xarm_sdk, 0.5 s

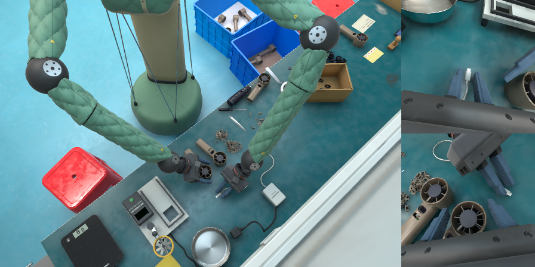R 742 356 41, -6 73 -68, 99 12 4, 75. L 822 416 19, 53 -53 -67, -71 -71 0, 21. Camera 1084 362 1221, -40 -4 -91, -8 100 -1
right.set_servo_cartesian([741.7, 356.5, 41.2, 176.5, -46.9, 99.7])
right.set_gripper_position(583)
left.set_servo_cartesian([821.9, 416.4, 18.9, -180.0, -48.1, -44.9])
left.set_gripper_position(159)

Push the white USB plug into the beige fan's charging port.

right.set_servo_cartesian([741.0, 357.3, 37.0, 176.4, -46.9, 99.7])
left.set_servo_cartesian([822.1, 416.3, 15.7, -179.9, -48.2, -44.9])
